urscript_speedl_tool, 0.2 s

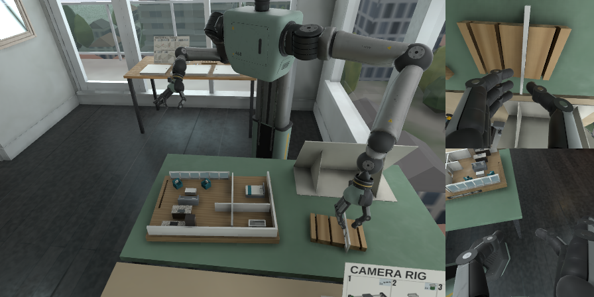R -291 648 1283, -16 70 -69, -98 0 22, 56, tips 0 -37 145, 23 98 133, 0 36 147, -23 100 132. L 428 778 591, -17 94 -30, 96 8 -28, 21, tips 0 20 144, 23 -19 146, 0 -19 146, -23 -19 146. Base. Camera 868, -2 59 81, 100 3 0

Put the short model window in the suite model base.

speedl(in_tool([0.000, 0.000, 0.000, 0.00, 0.00, 0.00]), a=5) # right
rq_move(142) # right
set_thumb([0.000, 0.000, 0.000]) # right
set_index([0.000, 0.000, 0.000]) # right
set_middle([0.000, 0.000, 0.000]) # right
set_ring([0.000, 0.000, 0.000]) # right
speedl(in_tool([0.005, -0.005, -0.002, 0.00, 0.00, 0.00]), a=5) # left
rq_move(211) # left
set_thumb([0.000, 0.000, 0.000]) # left
set_index([0.000, 0.000, 0.000]) # left
set_middle([0.000, 0.000, 0.000]) # left
set_ring([0.000, 0.000, 0.000]) # left
set_base([0.000, 0.000, 0.00])
